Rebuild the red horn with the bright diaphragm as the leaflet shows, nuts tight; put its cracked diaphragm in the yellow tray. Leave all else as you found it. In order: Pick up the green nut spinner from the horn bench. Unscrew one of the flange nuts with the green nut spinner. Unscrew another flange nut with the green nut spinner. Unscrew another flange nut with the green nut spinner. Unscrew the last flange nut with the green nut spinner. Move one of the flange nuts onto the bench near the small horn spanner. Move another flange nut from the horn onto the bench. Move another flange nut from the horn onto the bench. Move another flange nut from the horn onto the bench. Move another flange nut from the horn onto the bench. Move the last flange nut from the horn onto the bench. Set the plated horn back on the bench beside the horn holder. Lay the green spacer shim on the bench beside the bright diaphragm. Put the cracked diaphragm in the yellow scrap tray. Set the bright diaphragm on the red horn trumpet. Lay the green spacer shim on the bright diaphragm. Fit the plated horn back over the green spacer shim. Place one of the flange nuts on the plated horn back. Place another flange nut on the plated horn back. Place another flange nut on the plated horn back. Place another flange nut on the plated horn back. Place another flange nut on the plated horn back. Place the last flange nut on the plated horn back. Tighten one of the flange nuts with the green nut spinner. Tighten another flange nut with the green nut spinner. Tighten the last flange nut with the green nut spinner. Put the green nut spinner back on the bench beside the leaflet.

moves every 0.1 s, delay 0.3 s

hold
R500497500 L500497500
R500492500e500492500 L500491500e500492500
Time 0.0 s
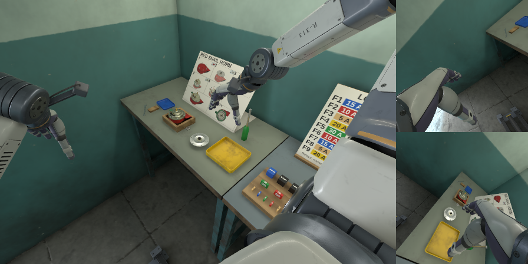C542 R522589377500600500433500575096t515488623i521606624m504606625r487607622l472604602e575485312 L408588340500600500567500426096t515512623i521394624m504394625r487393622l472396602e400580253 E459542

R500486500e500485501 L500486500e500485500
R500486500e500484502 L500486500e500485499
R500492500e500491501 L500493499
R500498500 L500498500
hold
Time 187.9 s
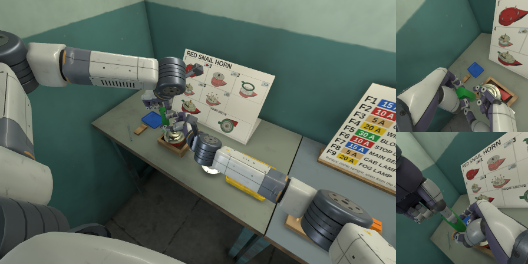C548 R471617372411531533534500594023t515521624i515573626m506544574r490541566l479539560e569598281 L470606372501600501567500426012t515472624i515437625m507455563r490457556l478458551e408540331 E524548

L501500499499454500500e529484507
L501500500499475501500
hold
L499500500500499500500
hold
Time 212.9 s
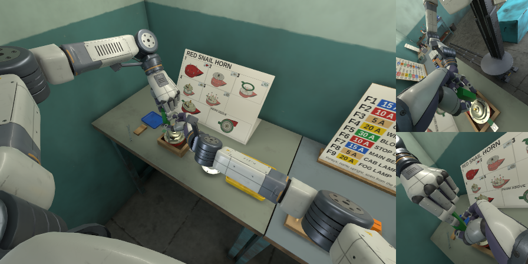C547 R472617372411531533534500594011t515528624i515564625m506545563r490542556l478542551e570598281 L471606371500600500439500579025t516481624i515426626m506457574r490460566l479461559e408547332 E524548

Rt500499500i500501500r500499500 Lt499495500i499506500
Rt500497500i500503500r500499500 Lt499496500i500507500
Rt500495500i500505500 Lt499496500i500507500
Rt500493500i500507500m500499505r500499504l500498504 Lt500496500i501507499
Rt500495500i500505500m500498507l500499503 Lt500499500i500503499
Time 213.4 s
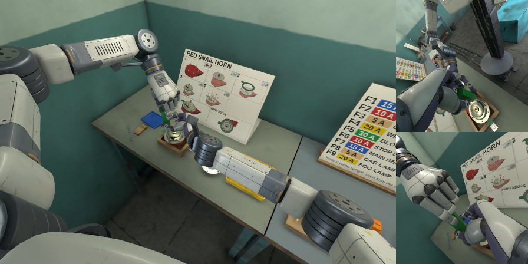C548 R472617372411531533534500594013t515527624i515566625m506545563r490542556l478542551e570598281 L471606371500600500439500579016t515476624i515432626m506457574r490460566l479461559e408547332 E524548

Rt500498500m500498507r500499507l501498505 Lt501494499i501507498m500500499l500500499
Rm500500506l500500503 Lt501489497i501511497m500500497r500500497l500500497
Rm500500504r500500504l500500503 Lt501486496i502513496
Rl500500502 Lm500500497r500500497l501500497
Rm500500502r500500502 Lt501486497i502514496m500500497r500500497l501499498
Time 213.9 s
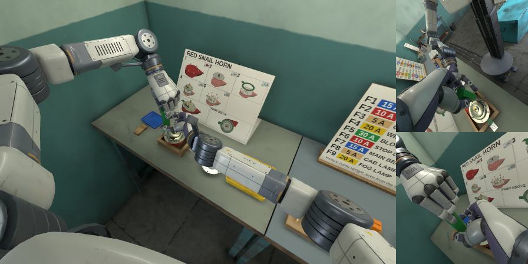C548 R472617371411531533534500594022t515521624i515573625m506543570r490540562l478540555e570598281 L471606371500600500439500579013t515474625i515437626m506457573r490460566l479461559e408547332 E524548

Rl500500501 Lm500500497l501499498
Rl500500501 Lm500500497r500500497l500500498
R501500500 L500500500500499500500
R504500498l501499501 L500500500500490500500m500500497r500499497l500500498
R509500497l501499501 L500500500500479500500
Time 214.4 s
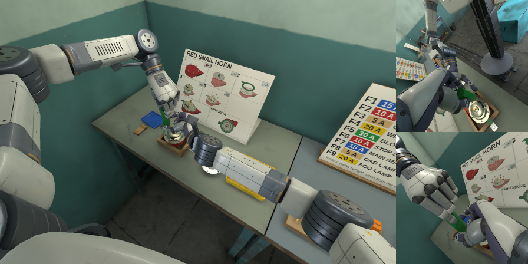C548 R472617371411531533534500594022t515521624i515573625m506543574r490540566l478540558e570598281 L471606371500600500439500579011t515473624i515438626m507456569r490460561l479460555e408547332 E524548

R515500494 L499500500500465500500m500500497l500499498e473498482
R519500492 L499500500500454500500
R522500491e523500492 L499500500500447500500m500499498r499499499l500499499
R522500492e522499492 L500500500501446499500
R517500494e517499494 L500500500501450499500
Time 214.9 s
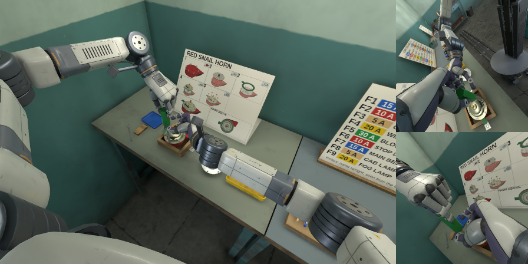C548 R476617370411531533535500594022t515521624i515573625m506543574r490540566l479539559e573598280 L471606372499600500415500552012t515473624i515438626m507456565r490459558l479460552e402547328 E524548

R511500496e511499496 L500500500501454499500t502486496r500499499l500499499
R506500498e506500497 L500500501500457500500
R503500499e503500499 L500500501500459500500
Re501500500 L500501500500461500500
L500501500500461500500
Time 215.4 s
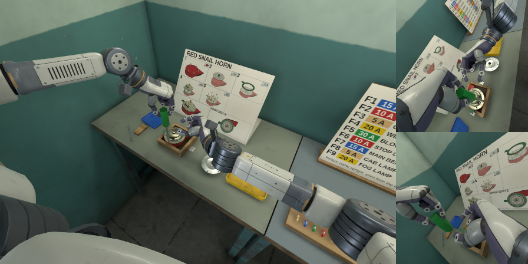C547 R485617367411531533535500594022t515521624i515573625m506543574r490540566l479539560e583598277 L471606372500600500406500467012t515473624i515437626m507455563r490458556l478458551e387546315 E524548

L500500501500460500500
L500500502500459500500
L500500502500454500500
L499500501500449500500
L500500501501446500500
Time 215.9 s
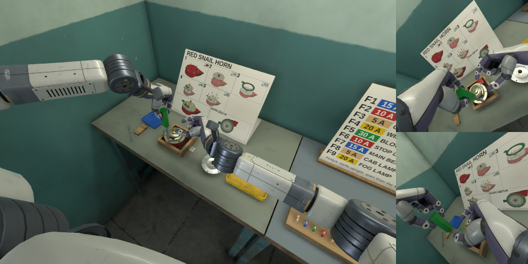C547 R485617366411531533534500594022t515521624i515573625m506543574r490540566l479539560e584598276 L471606372500600499449499414012t515473624i515437626m507455563r490458556l478458551e385546312 E524548

L500500501500446501500e539493534
L500500501500446501500
L499500501500445501500e544494530
L499501500499445501500
L499500499499449501500e539492520
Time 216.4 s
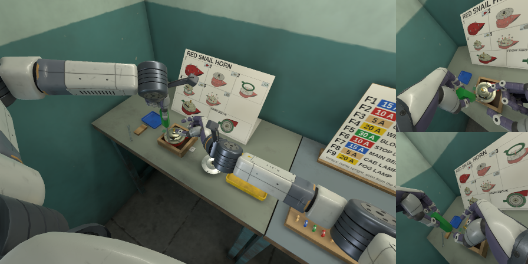C548 R485617366411531533534500594022t515521624i515573625m506543574r490540566l479539560e583598276 L470606372501600500536500407012t515473624i515437626m507455563r490458556l478458551e397544324 E524548

L500500499499467500500
L500500500500486500500
hold
hold
hold
